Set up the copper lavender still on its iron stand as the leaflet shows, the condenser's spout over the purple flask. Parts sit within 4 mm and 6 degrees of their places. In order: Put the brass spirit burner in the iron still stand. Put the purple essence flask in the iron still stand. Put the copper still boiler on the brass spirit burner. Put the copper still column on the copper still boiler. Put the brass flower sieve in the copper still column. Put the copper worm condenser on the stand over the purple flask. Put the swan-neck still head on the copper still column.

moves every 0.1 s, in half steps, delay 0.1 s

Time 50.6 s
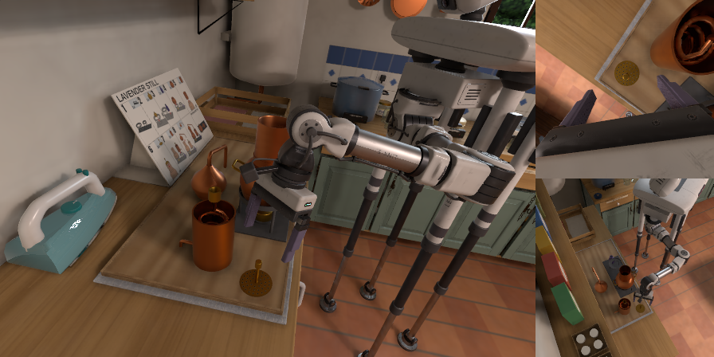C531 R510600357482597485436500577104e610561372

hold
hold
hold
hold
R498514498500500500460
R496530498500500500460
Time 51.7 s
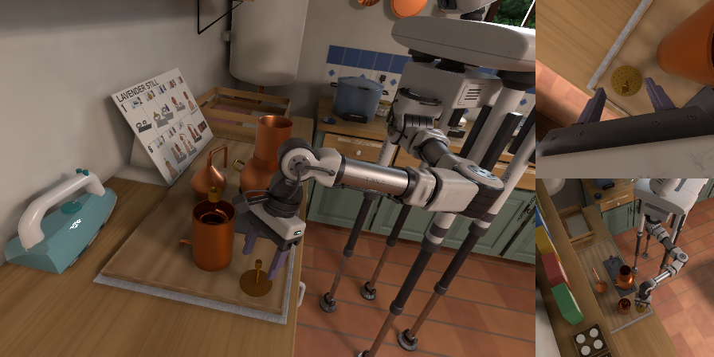C531 R508614356481597485436500577064e608568371

R500506500
hold
hold
hold
hold
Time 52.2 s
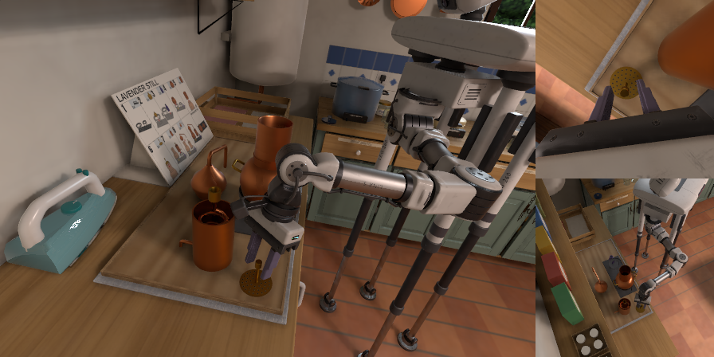C531 R508616355481597485436500577040e608569371

hold
R500500500500500500460
hold
hold
hold
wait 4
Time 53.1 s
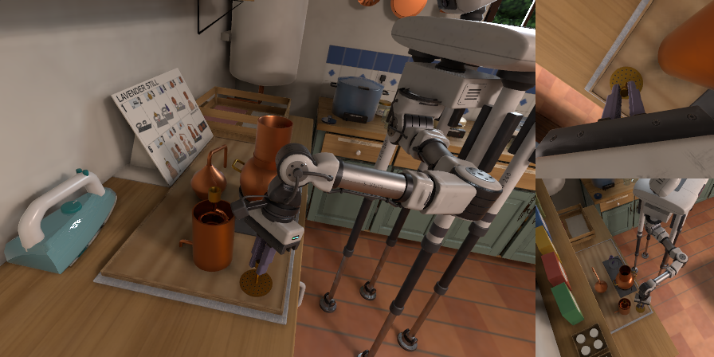C531 R508616355481597485436500577013e608569371

R500490500
R500470500
R500440500
R500412500
R500392500
R500384500
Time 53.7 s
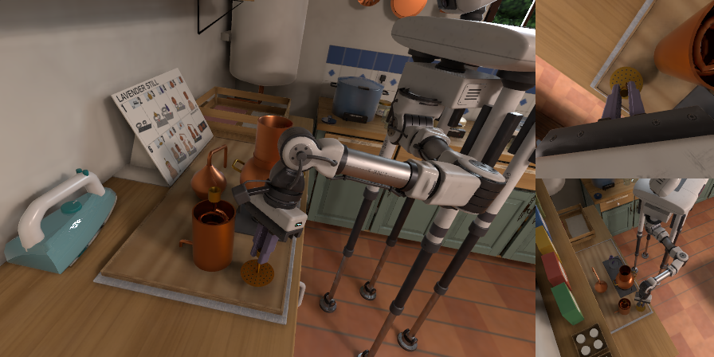C531 R508608355481597485436500577013e608564372

R500382502
R498380502
R500382508
R502384518500502500500e480446518
R501390536500504500500
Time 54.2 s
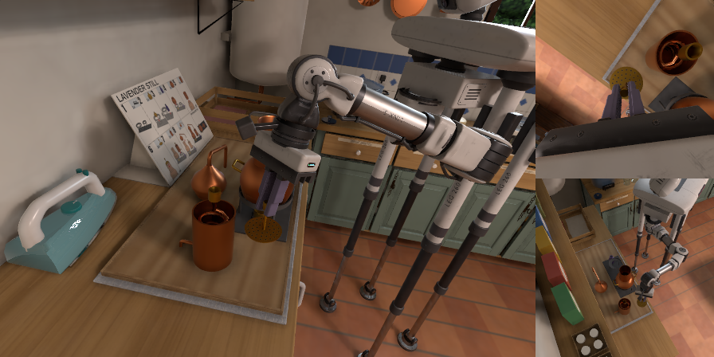C531 R508576356482597485436500577013e604548375

R503396552500504500500
R502406570500506500500
R504418584500508500500
R504430594500510500500
R506440600500510500500
